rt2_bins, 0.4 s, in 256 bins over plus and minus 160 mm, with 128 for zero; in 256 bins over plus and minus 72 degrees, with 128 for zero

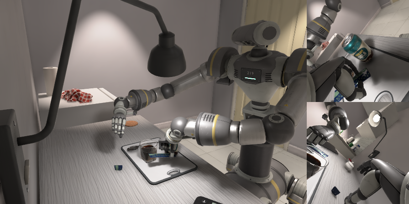R 673 -342 133, 38 42 -82, 40 73 56, 70, tips 12 -2 105, 18 81 105, 3 81 106, -11 81 102, -23 82 89. L 548 -161 56, 9 -3 -100, 37 93 0, 12, tips 14 -22 91, 15 -55 93, 6 -38 52, -8 -36 47, -18 -35 43. Camera 1121 415 534, -62 -73 -28, -76 65 0

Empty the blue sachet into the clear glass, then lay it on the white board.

0 128 128 128 128 128 128 33 128 128 128 128 128 128 128 128 128 128 128 128 128 128 128 125 134 103 131 135 130 255 128 128 128 128 128 128 128 128 128 128 128 128 128 128 128
